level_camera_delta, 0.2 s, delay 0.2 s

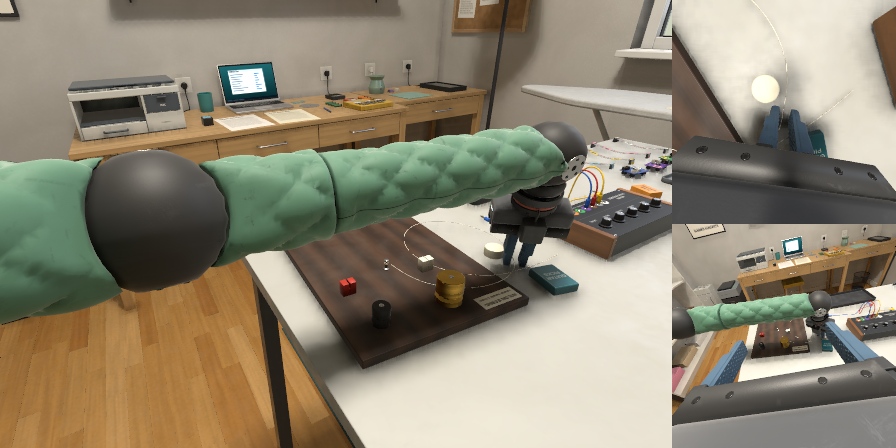R 300 50 242, -43 30 85, 88 -5 46, 110. L 301 365 568, 6 97 25, 97 0 -22, 14. Camera 381, -1 46 89, 100 3 0

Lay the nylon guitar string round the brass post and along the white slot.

R500500500500500500500 L499501500
